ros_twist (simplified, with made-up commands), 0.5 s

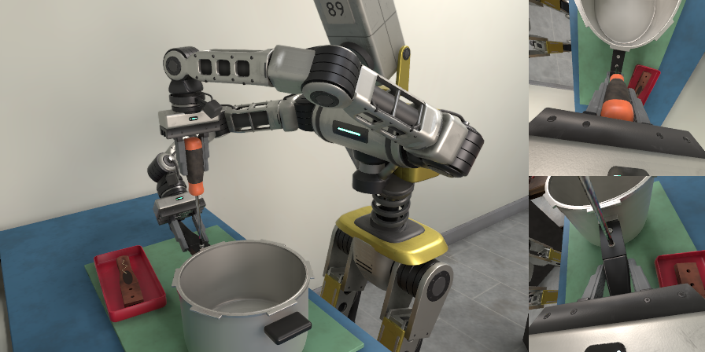R 461 -124 122, -3 74 -67, 100 3 0, 40. L 460 -82 319, 0 0 -100, 100 -3 0, 35. Base. Camera 766 728 611, -47 -81 -35, -86 52 -3

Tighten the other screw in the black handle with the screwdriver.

right_twist: {linear: {x: 0.000, y: 0.000, z: 0.000}, angular: {x: 0.00, y: 0.00, z: 0.00}}
right_gripper: {position: 0.030}
left_twist: {linear: {x: -0.003, y: -0.002, z: -0.001}, angular: {x: 0.01, y: 0.00, z: -2.18}}
left_gripper: {position: 0.025}
cmd_vel: {linear: {x: 0.000, y: 0.000}, angular: {z: 0.000}}
